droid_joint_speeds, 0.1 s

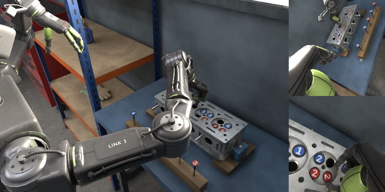R joints 91 24 -83 71 63 -85 57, 624 -143 141, -17 -3 -98, 96 -21 -16, 23, tips 15 21 125, 15 73 125, 6 44 74, -10 40 66, -22 39 60. L joints 104 57 -39 124 113 -104 38, 294 190 372, -1 -1 -100, -77 63 0, 96, tips 15 12 123, 21 -106 124, 4 -106 125, -13 -107 122, -28 -104 102. Torso joints 348. Base. Camera 75 -607 718, 46 66 -60, 79 -61 -6

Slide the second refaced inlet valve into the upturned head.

[0.10, 0.25, 0.09, 0.61, 0.02, -0.24, 0.25, 0.71, 0.000, 0.000, 0.000, 0.000, 0.000, 0.000, 0.000, 0.000, 0.000, 0.000, 0.000, 0.000, 0.000, 0.000, 0.000, 0.01, -0.01, 0.00, 0.00, 0.00, 0.00, 0.01, 0.00, 0.000, 0.000, 0.000, 0.000, 0.000, 0.000, 0.000, 0.000, 0.000, 0.000, 0.000, 0.000, 0.000, 0.000, 0.000, 0.000, 0.000, 0.000, 0.00]
